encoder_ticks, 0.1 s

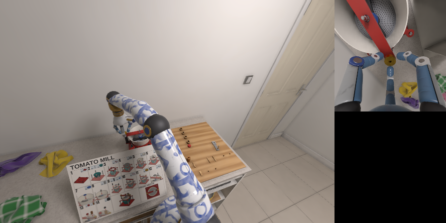R joints -12 48 26 51 -18 85 -90, 601 239 1094, -1 1 -100, -54 84 1, 36, tips 0 -26 147, 22 12 146, -23 13 146. Torso joints 579. Base. Camera 24 125 1621, 78 -24 -57, -30 -96 0
1908,2590,2342,2629,1839,3011,1018,36,0,-26,147,22,12,146,-23,13,146,579,0,0,2048

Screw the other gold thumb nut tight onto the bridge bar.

1932,2596,2402,2635,1793,3014,698,35,0,-25,147,22,12,146,-23,13,146,579,0,0,2048
